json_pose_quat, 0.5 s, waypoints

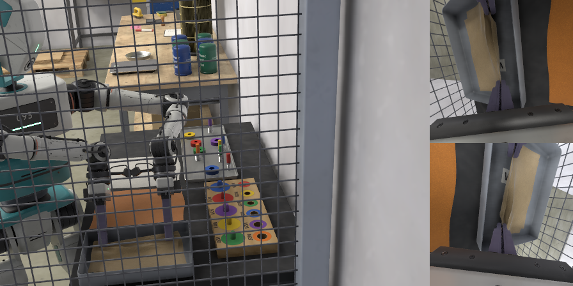R 474 50 879, 42 -27 -87, 73 -46 50, 3. L 574 209 879, 42 -27 -87, -74 46 -50, 2. Base. Camera 1752 -500 1756, -73 55 -40, 62 79 -5
{"right": {"position": [0.474, 0.050, 0.879], "rotation": [0.227, 0.844, 0.469, 0.125], "gripper": 0.003}, "left": {"position": [0.574, 0.209, 0.879], "rotation": [0.124, -0.469, 0.845, -0.226], "gripper": 0.002}, "base": [0.000, 0.000, 0.000]}

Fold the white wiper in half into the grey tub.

{"right": {"position": [0.474, 0.050, 0.880], "rotation": [0.227, 0.845, 0.468, 0.124], "gripper": 0.022}, "left": {"rotation": [0.124, -0.469, 0.845, -0.225], "gripper": 0.022}}
